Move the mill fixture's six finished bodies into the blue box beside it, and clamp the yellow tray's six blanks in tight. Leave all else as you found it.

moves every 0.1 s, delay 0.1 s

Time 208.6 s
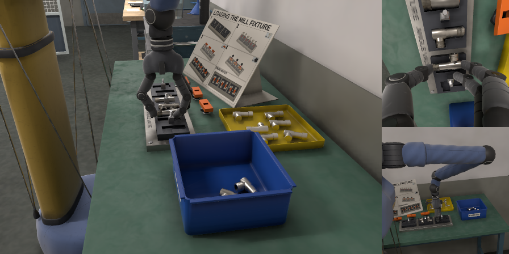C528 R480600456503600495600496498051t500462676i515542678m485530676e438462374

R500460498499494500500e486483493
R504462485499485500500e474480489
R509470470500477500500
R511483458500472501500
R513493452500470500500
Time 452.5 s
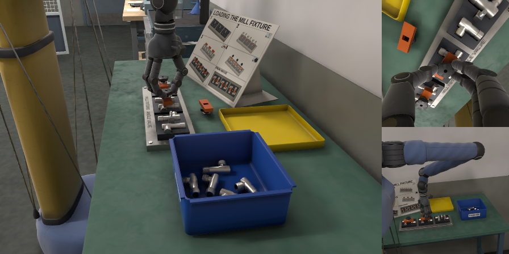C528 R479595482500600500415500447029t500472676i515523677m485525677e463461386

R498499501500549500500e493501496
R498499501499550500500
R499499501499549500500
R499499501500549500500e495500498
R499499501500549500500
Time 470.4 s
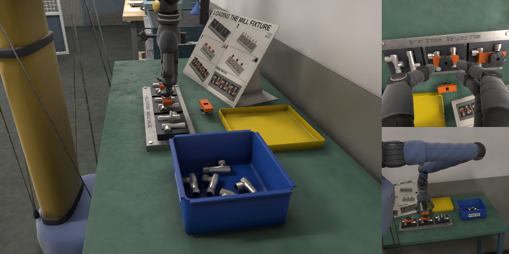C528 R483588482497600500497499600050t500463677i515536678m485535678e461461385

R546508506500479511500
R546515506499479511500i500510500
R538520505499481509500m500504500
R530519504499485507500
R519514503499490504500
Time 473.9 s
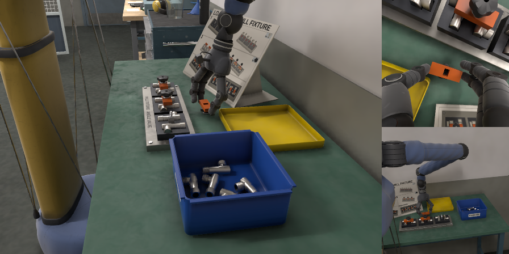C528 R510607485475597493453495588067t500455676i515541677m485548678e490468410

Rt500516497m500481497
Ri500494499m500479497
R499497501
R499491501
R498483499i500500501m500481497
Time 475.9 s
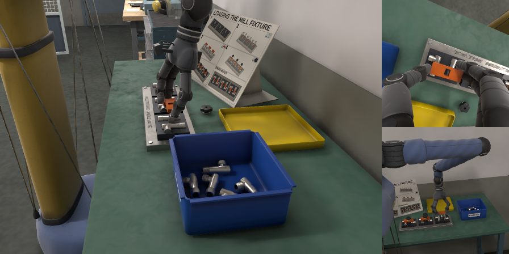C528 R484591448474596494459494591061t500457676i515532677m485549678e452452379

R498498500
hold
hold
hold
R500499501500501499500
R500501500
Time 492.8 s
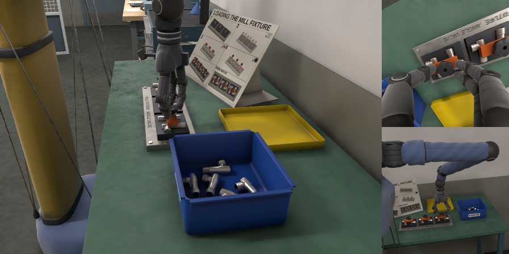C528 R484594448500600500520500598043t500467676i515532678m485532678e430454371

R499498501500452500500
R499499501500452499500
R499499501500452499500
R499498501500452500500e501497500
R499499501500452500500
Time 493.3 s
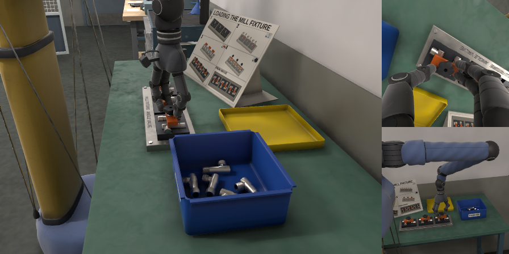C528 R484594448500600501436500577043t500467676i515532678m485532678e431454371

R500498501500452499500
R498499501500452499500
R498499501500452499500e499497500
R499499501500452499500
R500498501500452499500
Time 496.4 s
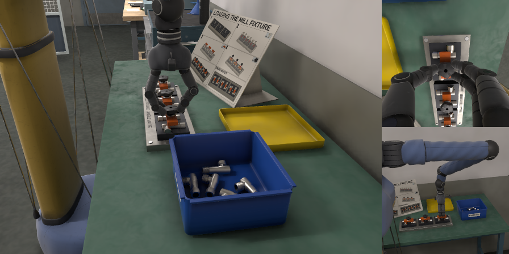C528 R484594448500600500400500504028t500473676i515523677m485524677e432453371

R499499502500550500500e497500499
R499498502500550500500
R499498502500550500500
R499499502500550500500e497500499
R500499502500550500500
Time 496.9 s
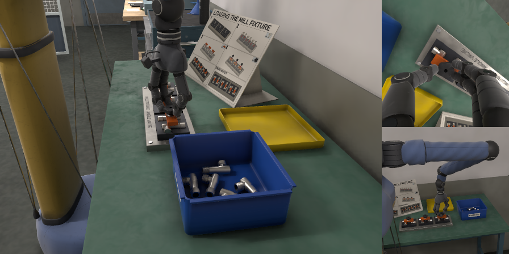C528 R484594448500600500442500582028t500473676i515523677m485524677e431454371

R500498502500549500500
R500498502499549500500
R500499502499550500500
R501499502500550500500e498499499
R501498501500550500500
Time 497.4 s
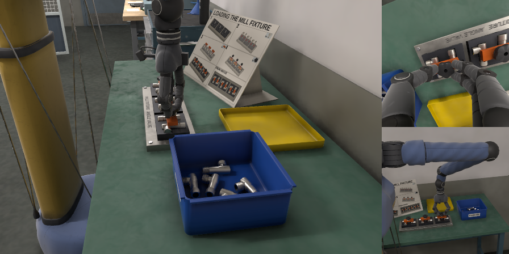C528 R484594448500600500529500596028t500473676i515523677m485524677e431455371

R501499501500550500500
R501499501500550500500
R501498501500550500500e497500499
R501499501500550500500
R501499500500550500500
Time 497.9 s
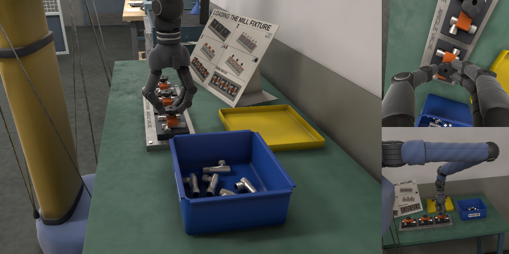C528 R484594448500600500593500536028t500473676i515523677m485524677e430455371

R500498500499548500500
R500499500499543500500e500499500
R500499500500535500500t500511497i500493498m500493498
R500498500500525500500t500502500i500499500m500499500
R500499500500514500500t500499500i500501500m500501500
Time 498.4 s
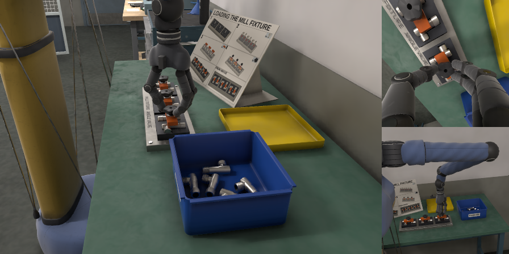C528 R484594449500600500590500457029t500473676i515523677m485524677e430455371

R500499500500501500500t500498499i500503500m500503500
R499499500500488500500t500497499i500504500m500504500
R499499501500475500500i500504500m500504500
R499498501500464500500t500498500
R499498501500456499500t500499500e500497501
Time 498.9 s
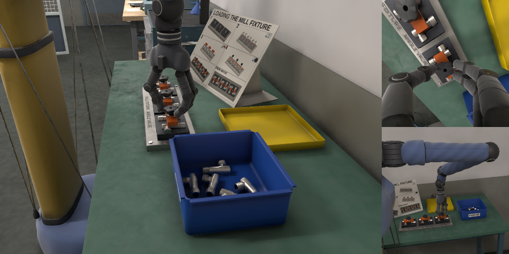C528 R484594448500600500593500463037t500468676i515527678m485528677e430455371

R499498501500453499500i500503500m500501500
R500498501500452499500i500503500m500502500
R499499501500451500500t500500501m500502501
R499499501500451500500t500499501
R499499502500451500500e502496500
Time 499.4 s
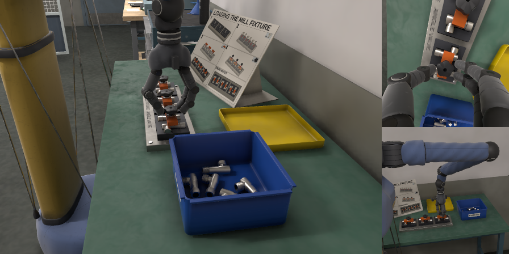C528 R484594448500600500589500545041t500467676i515531678m485531677e430455371

R499498501500452499500i500501500
R499498501500452499500
R498499501499451500500
R499499501499451500500
R500498501500451499500e499497500
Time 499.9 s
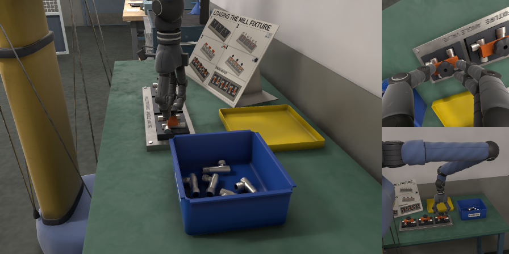C528 R484594448500600500520500598043t500466677i515532678m485532678e431454371

R499498501500452499500
R499498502500452500500
R499499502500451500500
R500499501500451500500e498498498
R499499501500452499500
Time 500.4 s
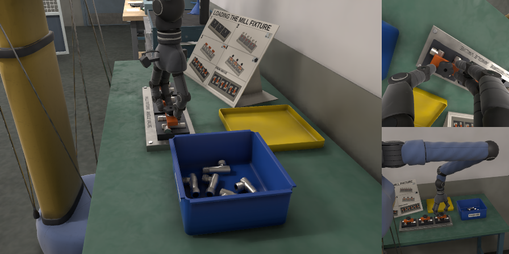C528 R484594448500600500436500577043t500466677i515532678m485532678e431454371

R499498501500451499500
R498498501500451500500e498499499
R499498501500451500500
R500499501500452499500e500498501
R498499501500452499500
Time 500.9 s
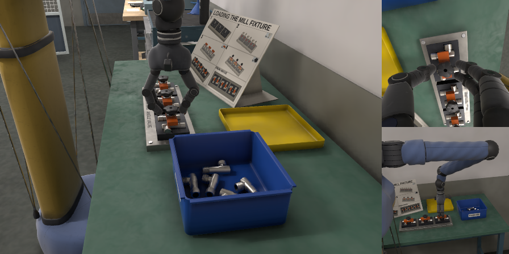C528 R484594448500600500400500498043t500466677i515532678m485532678e432453371

R498498501500451500500
R499498501500451500500e500498500
R500499501500453499500
R499499501500457499500
R499498501500464500500t500505500i500496500m500495500
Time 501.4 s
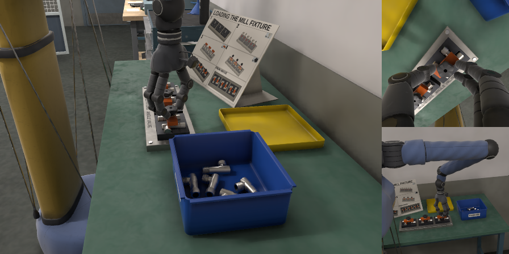C528 R484594448500600500438500421043t500466677i515532678m485532678e432452371

R499498502500474500500t500508500i500493500m500493500
R499499502500483500500t500506499i500496500m500496499e500498500
R498499501500492500500t500511496i500493498m500493497
Rt500517493i500489496m500488496
Rt500517493
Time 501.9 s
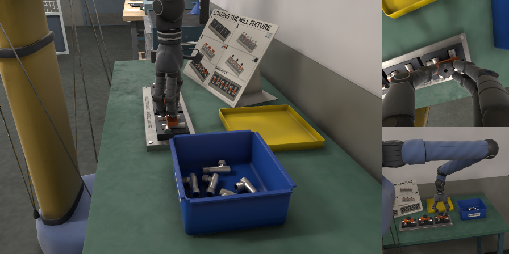C528 R484594449500600500477500403032t500472676i515526677m485526677e433451371

Rt500518494i500489497m500486496
R499498500500503500500
R499498500500510500500
R498498500500518500500
R498498500499529500500
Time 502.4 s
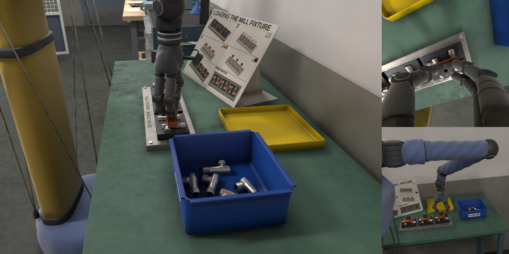C528 R484594449500600500469500405029t500473676i515523676m485525677e433452371

R498498500499538500500
R498498500500544500500e496499499
R498498501500548500500
R498498501500549500500
R498498501500549501500
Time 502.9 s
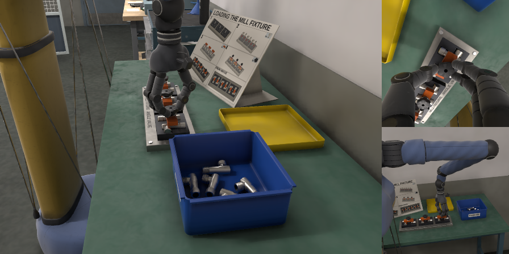C528 R484594448500600500413500450029t500473676i515523677m485525677e432452371

R498498501500549501500e498500499
R498498501500549500500
R498498502500549500500
R498498502500549501500
R499498502500549501500e499501500
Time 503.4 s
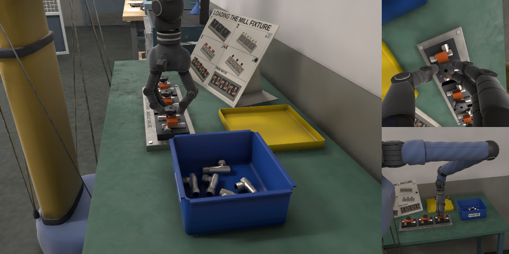C528 R484594448500600500406500535029t500473676i515523677m485525677e431453371

R499498502500549500500
R499498502500548500500
R499498502500548501500e500499500
R499498502500549501500
R500498502500549500500
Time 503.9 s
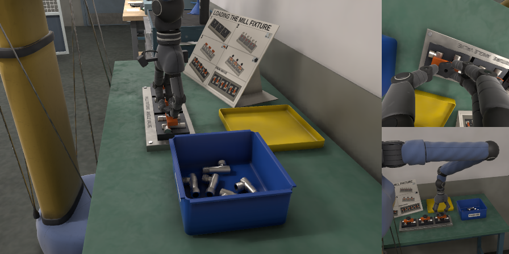C528 R484594448500600500467500595029t500473676i515524677m485525677e431454371

R500498502500549500500
R500498502500548500500
R500498502500548500500e500499501
R501499502500549500500
R501498502500549500500
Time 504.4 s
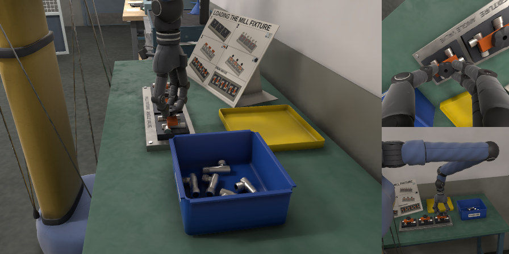C528 R484594448500600500552500585029t500473676i515524677m485525677e431454371

R501498501500548500500
R501499501500548500500
R501498501500549500500e497500499
R501498501500549500500
R501499500500548500500
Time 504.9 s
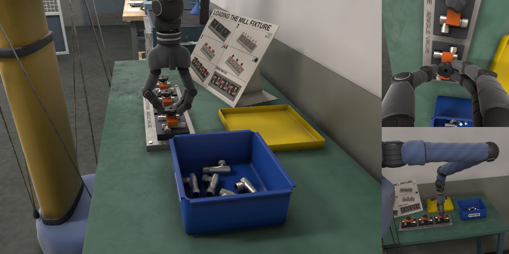C528 R484594449500600500599500514029t500473676i515523677m485525677e431455371

R501498500500544500500
R500498500500538500500t500515495i500492497m500490497e498498500
R500499500500528500500t500506498i500497499m500496499
R500499500500518500500t500499500i500501500m500501500
R500498500499506500500t500498500i500502500m500502500
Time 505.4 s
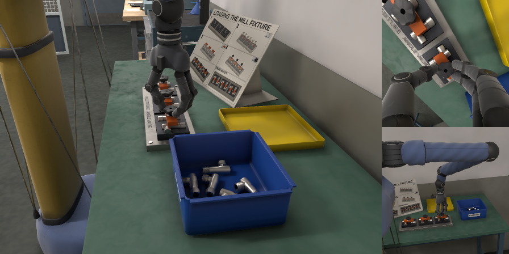C528 R484594449500600501587500450030t500472676i515524677m485525677e430455371

R500498500499494500500t500498500i500503500m500503500
R499499500500480499500t500498500i500504500m500504500
R499499501500468499500t500498500
R498499501500458500500
R499498502500453500500e500498500
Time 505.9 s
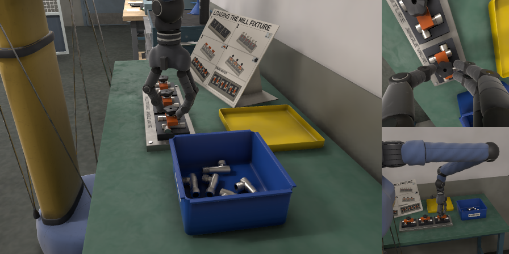C528 R484594448500600500598500479039t500467676i515528677m485529677e430455371

R499498501500452500500i500501500m500501500
R499498501500451500500i500502501m500502501
R499499501500451500500i500503501e499498499
R499499501500451499500
R500498501500451499500m500501500
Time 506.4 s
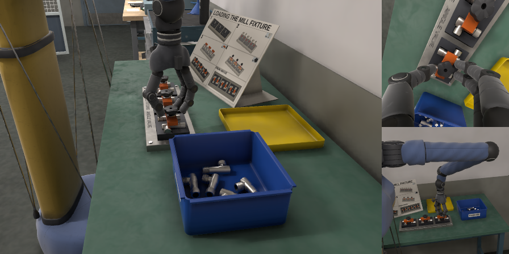C528 R484594448500600500578500563041t500467676i515530678m485531678e431455371

R498499501500451500500
R499499501500451500500i500501500e500498500
R499499502500451500500t500499500
R500498502500451499500
R499498501500451499500e497498499
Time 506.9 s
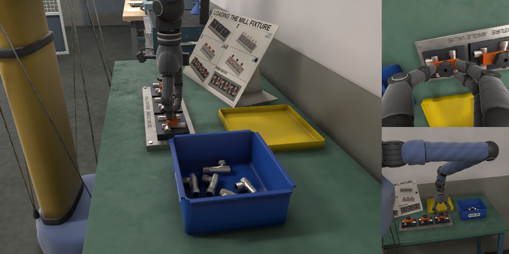C528 R484594448500600500499500600043t500467676i515532678m485532678e431454371

R499498501500451499500
R499498501500451500500
R498499501500451500500e499499500
R499499501500451499500
R499499501500451499500
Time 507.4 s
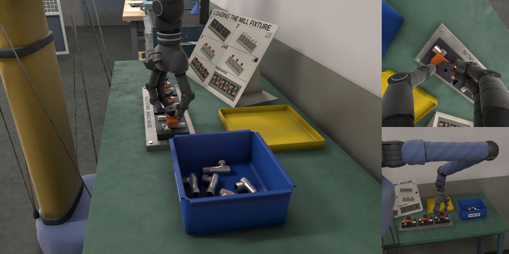C528 R484594448500600500421500561043t500466676i515532678m485532678e431454371

R499498501500451500500e501497500
R499498501500451500500
R500498501500452499500
R499499501500451499500
R499499501500451499500e500498501
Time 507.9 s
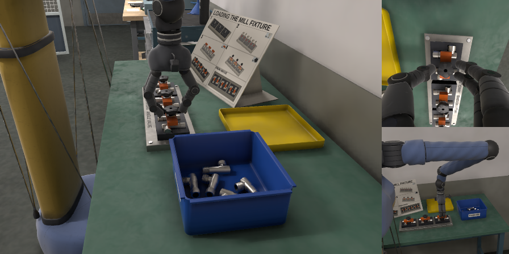C528 R484594448500600500403500477043t500466676i515532678m485532678e432453371

R499499501500451500500
R500498502500451499500
R499498502500455499500
R498498501500460500500t500501500i500499500m500498500e499497499
R498499501500470500500t500510500i500491500m500490500
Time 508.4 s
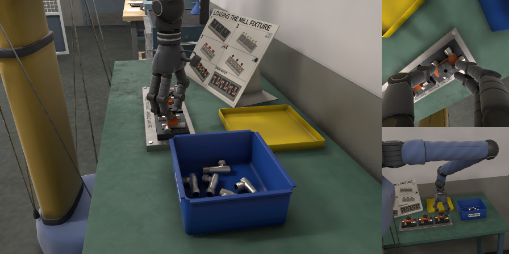C528 R484594448500600500455500411043t500466676i515532678m485532678e432452371

R499499501500480500500t500503500i500498500m500498500
R499499501500489500500m500499500
Ri500496500m500495500
Ri500496500m500495500
R499498501i500496500m500495500
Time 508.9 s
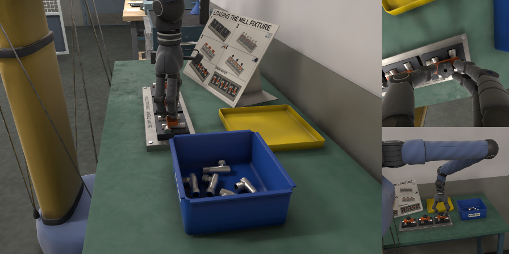C528 R484594448500600500480500402034t500469677i515526678m485526678e433452371

Ri500495500m500500499
Rt500507498i500496499m500495498
Rt500514496i500491497m500489496
R500498502t500514496
Rt500513496i500491497m500489497
Rt500514495i500489496m500487496
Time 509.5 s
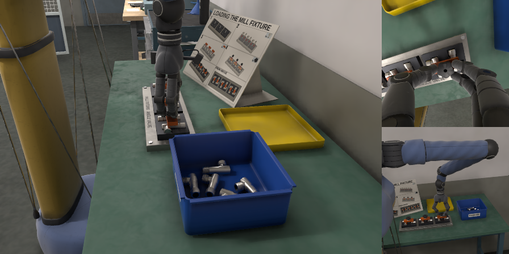C528 R484594448500600500480500402030t500471676i515524678m485524678e433452372

Rt500515495
Rt500512496i500490497m500489497
R499498501500502499500
R499498501500509499500
R499498501500519500500t500513496m500488497
R499498502500530501500i500491497
R500498502500538500500i500490497e499499500
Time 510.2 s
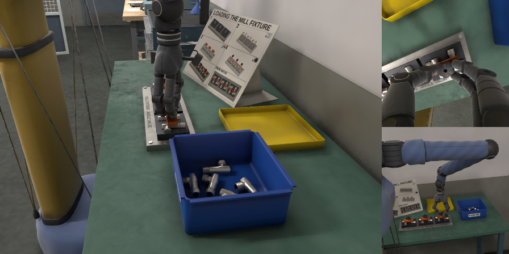C528 R484594448500600500466500406030t500471676i515523678m485524678e432452371

R500498501500543500500t500515495i500488496m500486495
R499498502500547500500t500517495i500486496m500484495
R499498502500548500500t500518494i500486495
R499498501500549500500
R499498502500549500500e497500499
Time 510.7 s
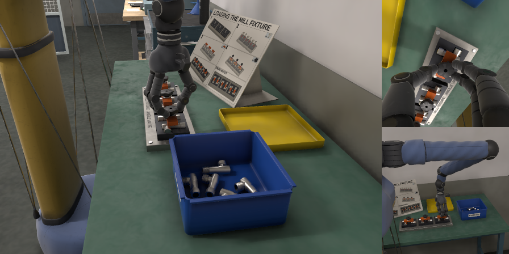C528 R484594448500600500410500457029t500472676i515524678m485524678e432453371

R499498502500548500500
R500498502500548501500
R499498502500548501500
R499498502499548500500e499501500
R500498502499548500500
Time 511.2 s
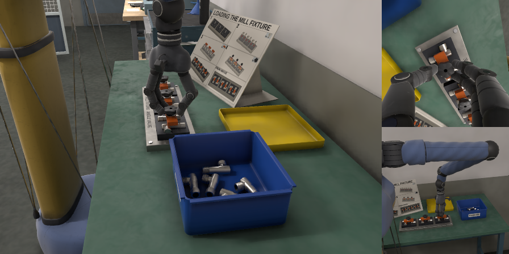C528 R484594448500600501410500543029t500472676i515524678m485523678e431454371

R500498502500549500500
R500498502500549500500e496500498
R500498502500548500500
R500498502500548500500
R500498502500548500500e496500498
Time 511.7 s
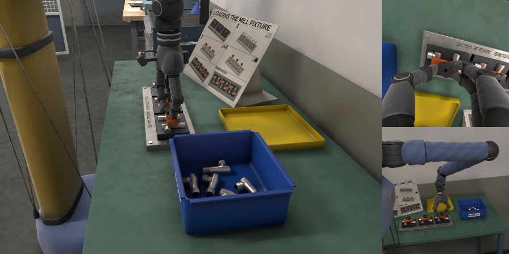C528 R484594448500600500477500597029t500472676i515523678m485523678e431454371

R500498502500548500500
R500498502500549500500
R500498501500549500500e498500500
R500498501500548500500
R500498501500548500500
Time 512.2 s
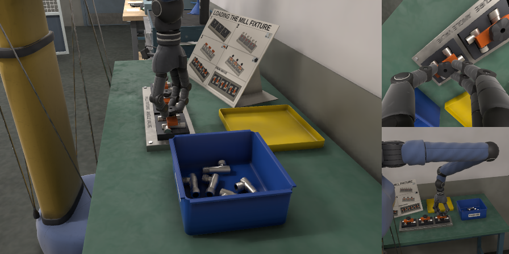C528 R484595448500600500561500579029t500472676i515523678m485523678e431455371

R500498501500549500500
R500498501500549500500e497500499
R500498501500548500500
R500498501500547500500
R500498501500543500500
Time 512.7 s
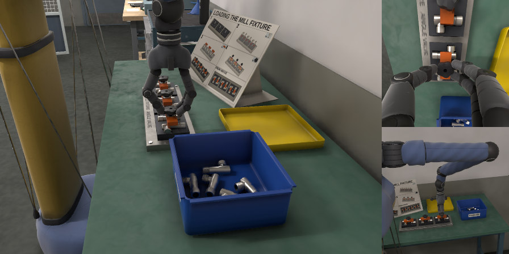C528 R484595448500600500600500503029t500471676i515523677m485523678e431455371

R500498501500537500500t500514496i500490497m500489497e496499498
R500498501500527500500t500505499i500497499m500496499
R500498501500517500500t500499500i500501500m500501500
R499498501500504500500t500498500i500502500m500502500
R499498501500492500500t500498500i500503500m500503500
